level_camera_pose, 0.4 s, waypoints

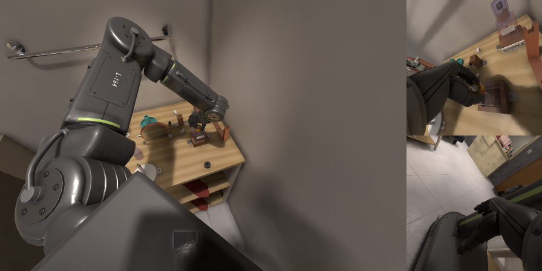R 163 809 -261, -12 99 5, -82 -7 -56, 81, tips 13 -10 103, 18 89 104, 3 90 105, -11 90 102, -24 88 86. L -22 507 452, 0 100 0, 77 0 -64, 23, tips 13 -22 104, 20 -57 105, 5 -58 105, -8 -34 51, -18 -34 46. Base. Head 35 51. Camera 1361, 0 78 62, 100 0 0
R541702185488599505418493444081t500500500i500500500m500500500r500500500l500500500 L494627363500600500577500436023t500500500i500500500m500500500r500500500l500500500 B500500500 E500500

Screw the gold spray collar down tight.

L494627363500600500507500400008t500487497i499506499m500504499r500500497l500500498 E499500
